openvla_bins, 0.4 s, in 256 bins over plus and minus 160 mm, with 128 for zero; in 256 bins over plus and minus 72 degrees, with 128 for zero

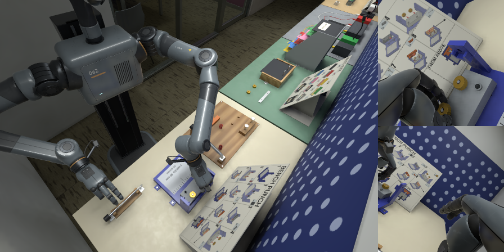R -294 250 715, 34 79 52, 66 19 -72, 96, tips 17 -13 122, 29 106 123, 6 107 125, -13 40 67. L 54 252 826, 13 51 85, -49 -71 50, 18, tips 17 -30 123, 25 -65 125, 6 -63 124, -14 -43 56. Base. Camera 874, 4 -59 -80

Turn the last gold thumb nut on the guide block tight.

128 128 128 128 128 128 255 128 128 128 128 128 128 128 128 128 128 128 128 128 128 128 126 147 155 7 128 128 128 128 128 128 128 128 128 128 128 128 128 128 128
